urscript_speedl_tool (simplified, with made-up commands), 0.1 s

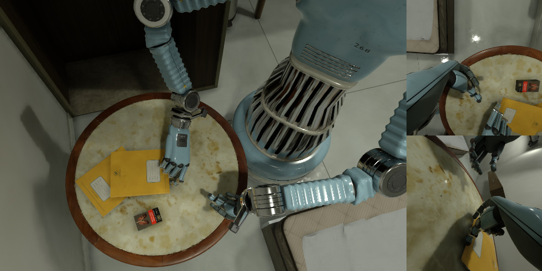R -63 983 316, -45 89 -7, 15 0 -99, 37, tips 16 47 128, 16 131 128, 7 69 82, -9 63 71, -20 61 62. L 74 909 197, -80 36 48, -31 -93 19, 32, tips 16 -65 127, 25 -113 128, 7 -114 128, -11 -114 122, -27 -117 106. Camera 1501, 4 91 41, 100 -4 0

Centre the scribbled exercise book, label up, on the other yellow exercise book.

right: speedl(in_tool([-0.116, 0.011, 0.049, 0.00, 0.00, 0.00]), a=5)
right: rq_move(170)
right: set_thumb([-0.012, -0.003, 0.000])
right: set_index([0.000, 0.000, 0.000])
right: set_middle([0.000, 0.000, 0.000])
right: set_ring([0.000, 0.000, 0.000])
right: set_little([0.000, 0.000, 0.000])
left: speedl(in_tool([0.000, 0.000, 0.000, 0.00, 0.00, 0.00]), a=5)
left: rq_move(178)
left: set_thumb([0.000, 0.000, 0.000])
left: set_index([0.000, 0.000, 0.000])
left: set_middle([0.000, 0.000, 0.000])
left: set_ring([0.000, 0.000, 0.000])
left: set_little([0.000, 0.000, 0.000])
